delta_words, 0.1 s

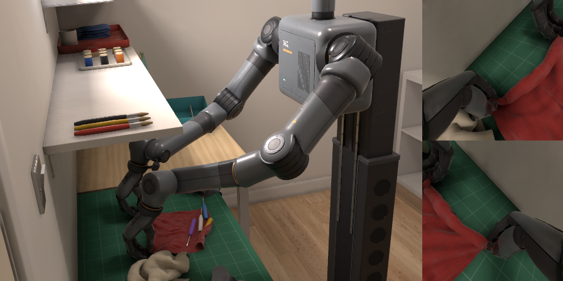R -283 777 1335, 24 96 12, -87 27 -40, 0, tips 17 42 122, 24 57 124, 6 56 124, -13 56 121. L -227 783 1121, 25 97 3, 97 -25 8, 0, tips 16 -44 121, 24 -57 124, 6 -57 124, -13 -53 121. Base. Camera 1581, -2 38 93, 100 6 0

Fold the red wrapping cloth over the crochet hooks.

R left 1 away 1 tipaway 0 open 9t500491502i500502500m500503501r499503500 L right 0 tipaway 0 open 4t500509502i500499500m500499501r500495500 B500500500
